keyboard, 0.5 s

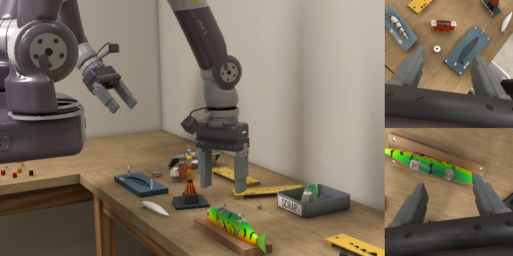R 52 338 1191, 0 100 0, -83 0 56, 70. L -196 246 1680, 61 71 -35, -50 1 -86, 71. Base. Camera 446, -1 18 98, 100 3 0

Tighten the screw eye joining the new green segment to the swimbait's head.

R> d1 f10 s1 x40
